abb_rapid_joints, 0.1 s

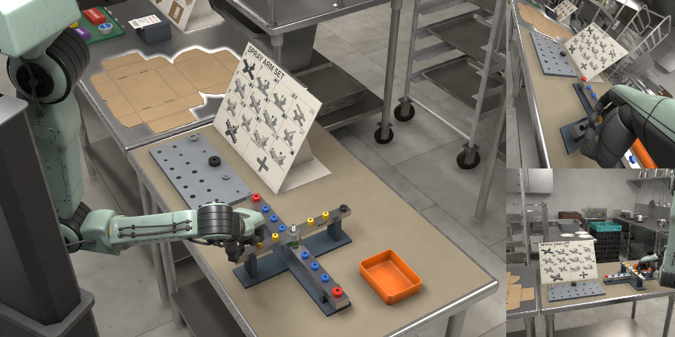R joints 70 -14 119 40 -92 -70, 310 -228 113, 7 0 -100, 99 10 7, 4, tips 22 39 129, 25 72 131, 8 54 76, -14 51 67. Torso joints 829. Base. Camera -636 -864 1265, 66 42 -62, 50 -86 -4
MoveAbsJ [70.2,-14.1,119.3,39.6,-92.3,-69.6], vmax, fine, tool0;
g_MoveTo 4.4;
Set_thumb [22.5,39.2,128.5];
Set_index [25.3,71.6,130.7];
Set_middle [7.8,53.7,75.8];
Set_ring [-13.6,51.5,67.3];
Set_torso [829.4];
Set_base [0.0,0.0,0.0];

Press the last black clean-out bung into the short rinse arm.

MoveAbsJ [69.1,-14.7,119.0,39.4,-90.9,-69.4], vmax, fine, tool0;
g_MoveTo 0.0;
Set_thumb [24.3,53.6,121.4];
Set_index [27.0,57.8,123.5];
Set_middle [7.8,53.3,76.3];
Set_ring [-13.6,50.9,67.6];
